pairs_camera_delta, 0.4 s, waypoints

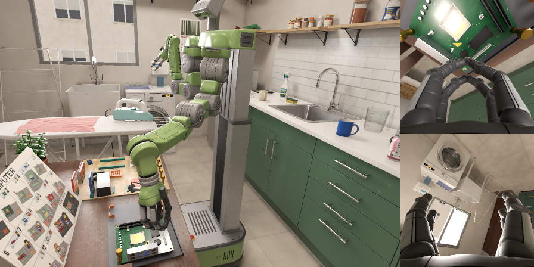R -301 -537 1824, -47 34 81, -56 59 -58, 126, tips 18 -74 147, 18 74 147, -18 74 147, -18 -74 147. L -131 291 764, 15 95 26, 45 -30 84, 3, tips 18 9 147, 18 -11 147, -18 -6 146, -18 6 146. Base. Camera 1381, 4 -94 -34

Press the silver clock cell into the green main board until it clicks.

R: position x=+0 y=+0 z=+0 rotation rx=+0.0 ry=+0.1 rz=+0.0 thumb thumb_x=+0 thumb_y=+0 thumb_z=+0 index index_x=+0 index_y=+0 index_z=+0 middle middle_x=+0 middle_y=+0 middle_z=+0 ring ring_x=+0 ring_y=+0 ring_z=+0 | L: position x=+6 y=+17 z=-7 rotation rx=-0.6 ry=+1.3 rz=+0.6 grip=-3 thumb thumb_x=+0 thumb_y=-7 thumb_z=-3 index index_x=+0 index_y=+10 index_z=-5 middle middle_x=+0 middle_y=+6 middle_z=-3 ring ring_x=+0 ring_y=-6 ring_z=-3 | base forward=+0 left=+0 turn_left=+0.0
